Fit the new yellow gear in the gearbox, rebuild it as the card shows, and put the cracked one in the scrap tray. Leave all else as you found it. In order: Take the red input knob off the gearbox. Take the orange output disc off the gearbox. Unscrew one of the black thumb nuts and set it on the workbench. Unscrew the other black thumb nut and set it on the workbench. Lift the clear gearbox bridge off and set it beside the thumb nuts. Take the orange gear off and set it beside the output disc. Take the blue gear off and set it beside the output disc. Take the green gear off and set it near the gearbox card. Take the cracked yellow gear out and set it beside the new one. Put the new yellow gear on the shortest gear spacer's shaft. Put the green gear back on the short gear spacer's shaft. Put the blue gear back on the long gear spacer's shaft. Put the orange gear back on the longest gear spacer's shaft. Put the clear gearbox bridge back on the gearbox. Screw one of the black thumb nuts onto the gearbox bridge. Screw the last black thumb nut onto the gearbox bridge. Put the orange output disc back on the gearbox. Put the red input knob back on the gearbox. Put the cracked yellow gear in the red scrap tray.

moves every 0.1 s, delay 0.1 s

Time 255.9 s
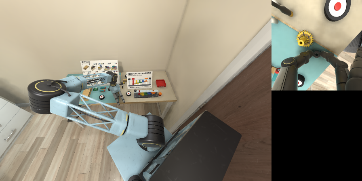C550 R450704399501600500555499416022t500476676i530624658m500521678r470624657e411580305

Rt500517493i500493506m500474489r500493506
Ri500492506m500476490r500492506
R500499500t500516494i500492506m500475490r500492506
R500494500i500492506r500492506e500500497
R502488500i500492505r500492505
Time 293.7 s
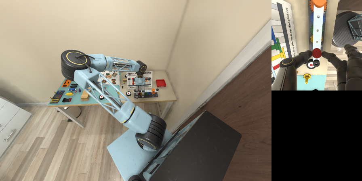C550 R513683404501600495505495400031t500473675i530598675m500527677r470603674e431566340

R495480501500508500500i500507496r500506496
R487476502500514500500i500514491r500512492
R476481504500516500500t500498500i500516490r500512491e486505481
R466490505499517500500i500515490m500501501r500510493
R460499507499517500500i500511491r500512490
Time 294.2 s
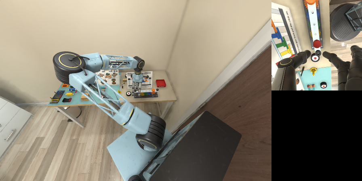C550 R504674406500600495481496402039t500468675i530617663m500530677r470614666e426567332

R458504507500517500500i500507494
R458509507500517501500r500509492
R457513507500517501500r500505496
R457516508500517501500i500501499r500505496e484523487
R457518507500517500500r500504496
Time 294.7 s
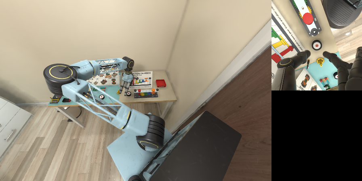C550 R481679410499600495451496413040t500467675i530624657m500531678r470622659e416577323

R457519507500517501500
R458519507500517501500r500503497
R460518507500517501500r500505496
R462516507500517501500
R472514505500517501500r500502498
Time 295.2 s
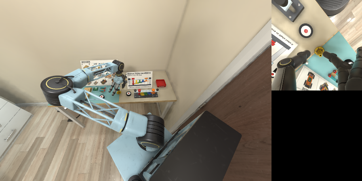C550 R459689413498600496426495433040t500467675i530624657m500531678r470625657e410588317

R482511503501516501500e494514495
R492506502501510500500
hold
hold
hold
